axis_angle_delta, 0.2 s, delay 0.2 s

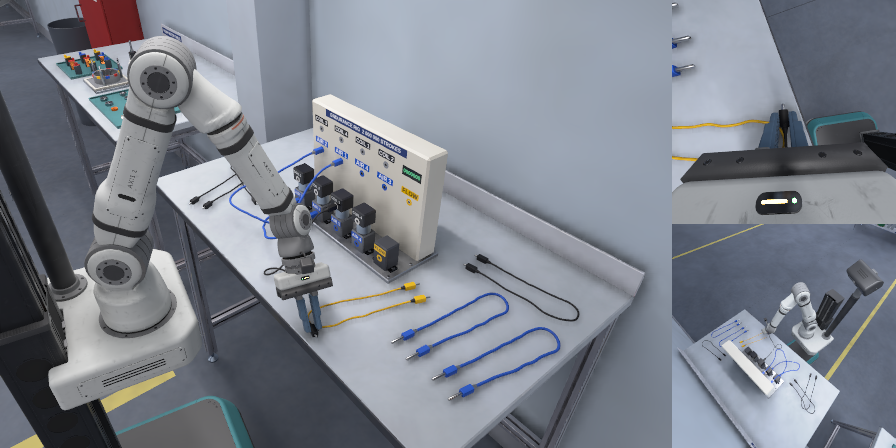R 379 -234 21, -4 -50 -87, -100 8 1, 14. Base. Camera 84 -912 811, 37 72 -58, 89 -46 0

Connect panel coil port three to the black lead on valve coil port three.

position: 0.0 0.0 1.0; rotation: 0.00 0.02 1.00 1.0; gripper: 0.0
base: 0.0 0.0 0.0
